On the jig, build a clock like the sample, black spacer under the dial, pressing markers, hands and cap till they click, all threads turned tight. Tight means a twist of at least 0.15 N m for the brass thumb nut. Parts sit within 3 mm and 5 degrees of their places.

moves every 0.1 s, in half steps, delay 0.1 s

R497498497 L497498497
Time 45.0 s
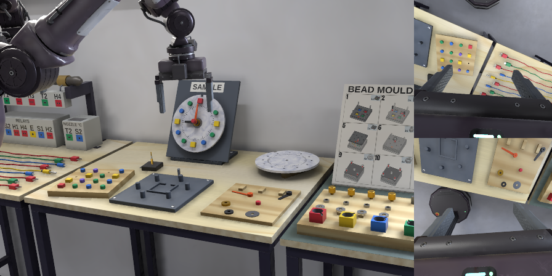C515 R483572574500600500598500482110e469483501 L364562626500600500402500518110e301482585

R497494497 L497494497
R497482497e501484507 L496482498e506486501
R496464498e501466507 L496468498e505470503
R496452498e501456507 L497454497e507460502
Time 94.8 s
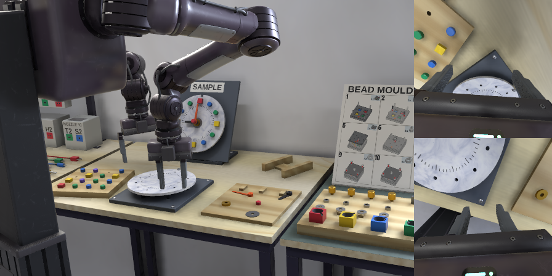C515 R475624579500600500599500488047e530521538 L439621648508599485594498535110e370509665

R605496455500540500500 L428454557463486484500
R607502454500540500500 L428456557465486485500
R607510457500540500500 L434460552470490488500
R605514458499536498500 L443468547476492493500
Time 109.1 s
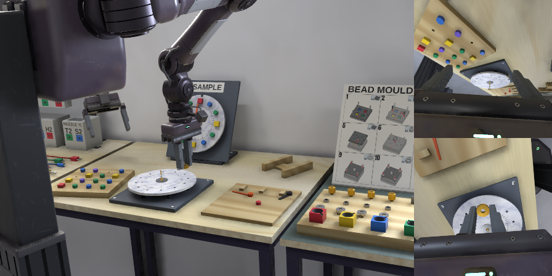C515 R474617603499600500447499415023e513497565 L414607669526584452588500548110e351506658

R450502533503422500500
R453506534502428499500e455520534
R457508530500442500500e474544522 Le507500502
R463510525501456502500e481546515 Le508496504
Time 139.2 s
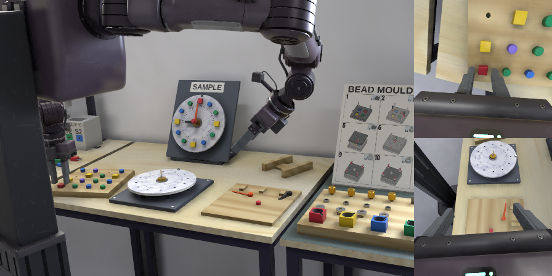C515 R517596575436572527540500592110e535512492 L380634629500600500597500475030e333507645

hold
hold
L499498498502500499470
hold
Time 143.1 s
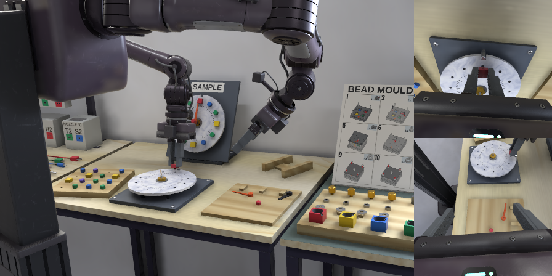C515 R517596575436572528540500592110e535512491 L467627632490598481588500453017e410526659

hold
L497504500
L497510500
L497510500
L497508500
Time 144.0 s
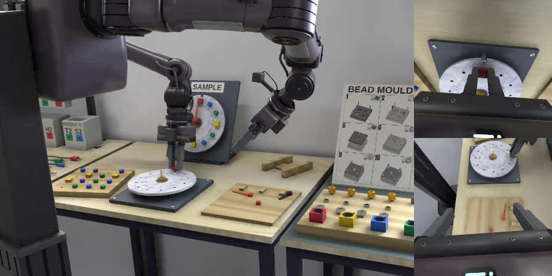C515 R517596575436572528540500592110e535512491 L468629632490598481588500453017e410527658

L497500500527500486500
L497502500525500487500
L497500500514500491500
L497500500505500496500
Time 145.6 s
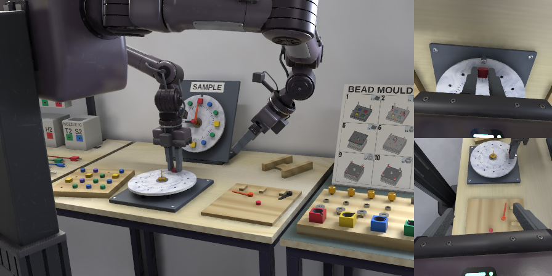C515 R517596575436572528540500592110e535512491 L467630632500600501588500453028e407527659

hold
L497498500
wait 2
L497484500
L494472499
L476470499500496500500
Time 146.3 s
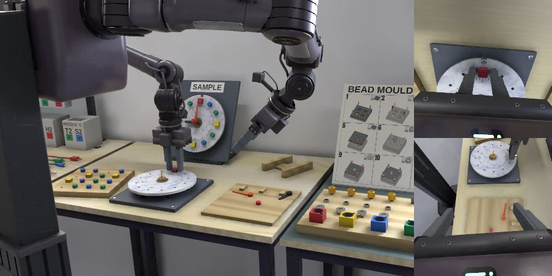C515 R517596575436572528540500592110e535512491 L467629632500600501588500453028e407527660

L453476500500492500500e466480515
L429484499500484500500e446484516
L413490498498478501500
L402494497498472501500
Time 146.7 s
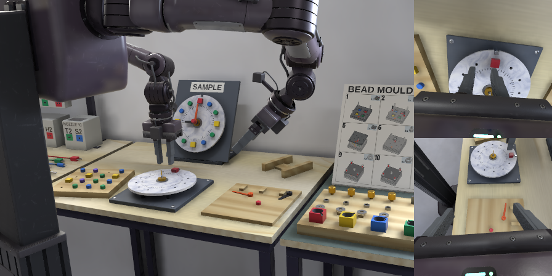C515 R517596575436572528540500592110e535512491 L456623632500600501592500461028e394523664

L395500498500466500500
L392504498500466500500
L397508497500468500500
L407512496500472500500
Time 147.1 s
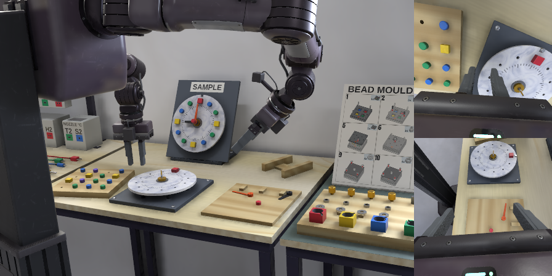C515 R517596575436572528540500592110e535512491 L433624631500600500599500485028e372521663

L419516496500478500500
R499500498 L442520498500486500500
L463522499500494500500
L482516500
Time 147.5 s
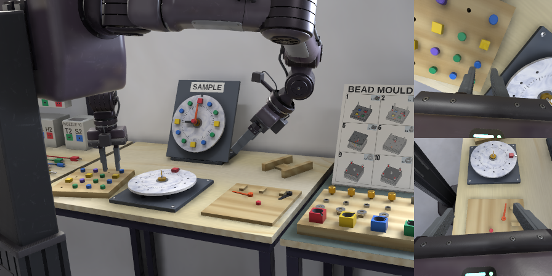C515 R516596575436572528540500592110e535512492 L418628631500600500600500500028e359520660

hold
hold
hold
hold
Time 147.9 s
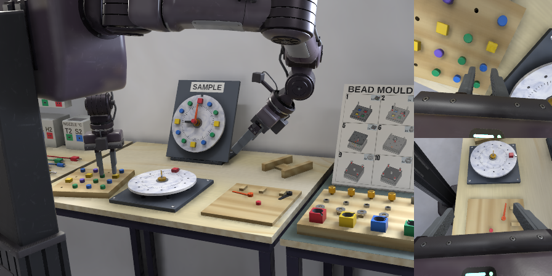C515 R517596575436572527540500592110e535512492 L416629631500600500600500500028e359520660

hold
L500498497
hold
L500500497
hold
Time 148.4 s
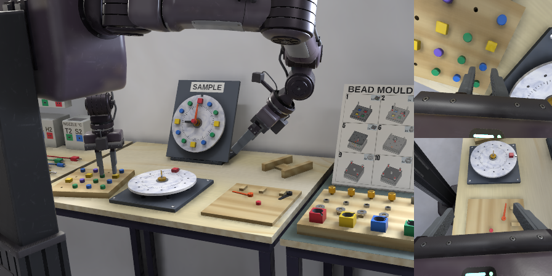C515 R517596575436572528540500592110e535512492 L417629631500600500600500500028e359520660

hold
hold
L497514500
L497528500
L499528498
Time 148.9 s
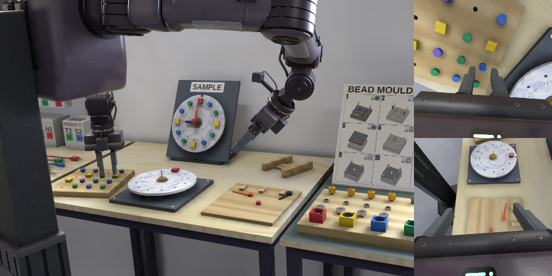C515 R517596575436572528540500592110e535512492 L416631631500600500600500500028e360521660

L500520500
L500510500
L499502498
hold
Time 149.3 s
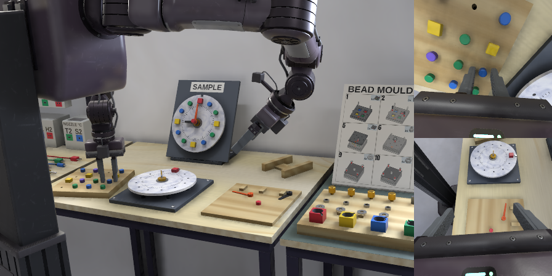C515 R517596575436572528540500592110e535512492 L417635631500600500600500500028e361523660

L497500500500500500472
hold
hold
hold
hold
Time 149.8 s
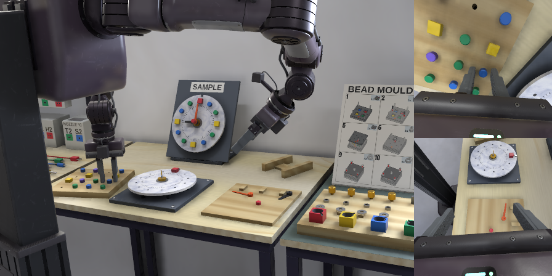C515 R517596575436572528540500592110e535512492 L416635631500600500600500500024e361523660

hold
hold
hold
L499486498
L502470499
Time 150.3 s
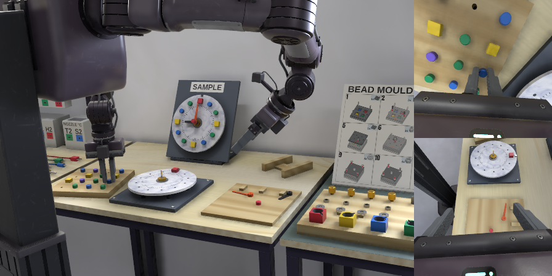C515 R517596575436572528540500592110e535512492 L416634631500600500600500500014e361522660

L516458497497502500500
L535452495496504501500e530488514
L566456492494506502500
L592464489490510503500
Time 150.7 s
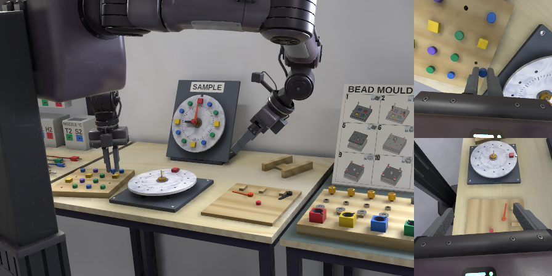C515 R516596575436572527540500592110e535513492 L425625630500600497600500497014e367520662

L611474487487514503500
L621484486486516501500
L622492485484516500500
L619500485484514500500
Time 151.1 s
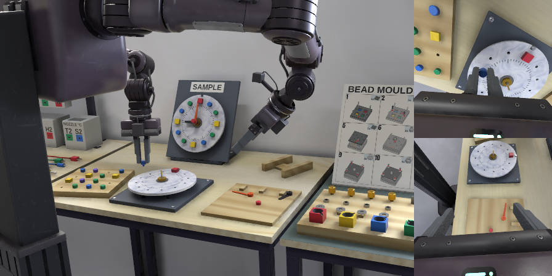C515 R517596575436572527540500592110e535513491 L451621628497599486599501485014e391524664

L608508487487512500500e610508480
L592514489492510499500e595510474
L566520495494506499500e569514474
L539526497496504498500
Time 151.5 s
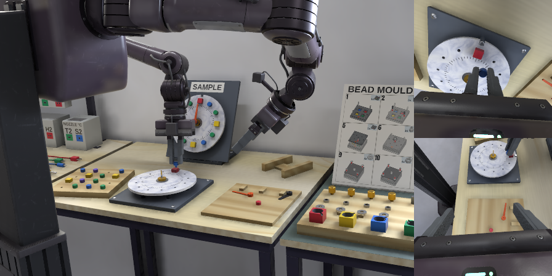C515 R517596575436572528540500592110e535512491 L472624625494598479598501478014e411526659

L514518499
L502504499
hold
hold
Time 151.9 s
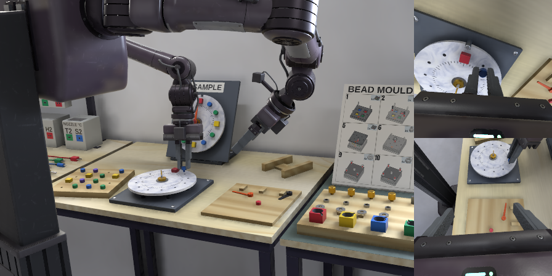C515 R517596575436572528540500592110e535512491 L474626625495598478597500477014e413527657

hold
hold
L497498503
hold
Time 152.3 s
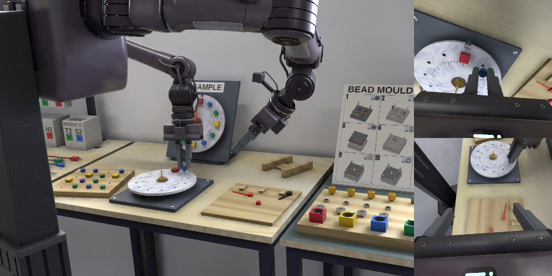C515 R517596575436572528540500592110e535512491 L475626625495598478597500477014e413527657

hold
hold
hold
L497506500
L498512501
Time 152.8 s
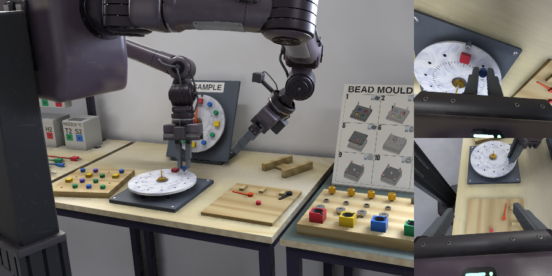C515 R517596575436572528540500592110e535512491 L475627625495598478597500477014e413527657

L497510500
L496508501
L495506504
L498504507503500500500
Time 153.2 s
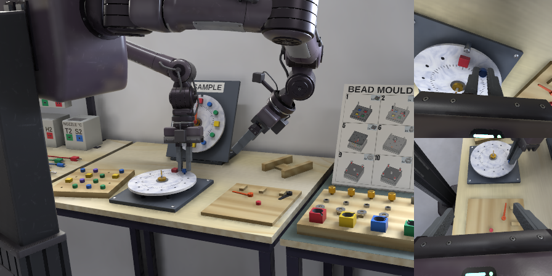C515 R517596575436572528540500592110e535512491 L475629626495598478597500477014e414528657

L498502504513500497500
L498500501523500494500
L497500500528500493500
L497500500528500493500
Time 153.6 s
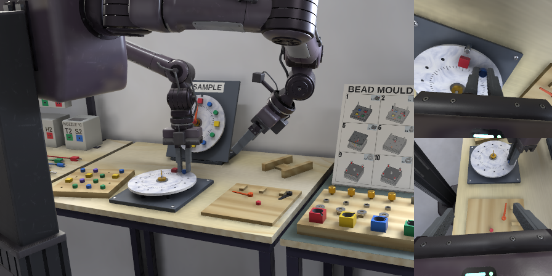C515 R517596575436572528540500592110e535513491 L475629625498600492597500477014e414528657

L498500501517500496500
hold
hold
L498510501
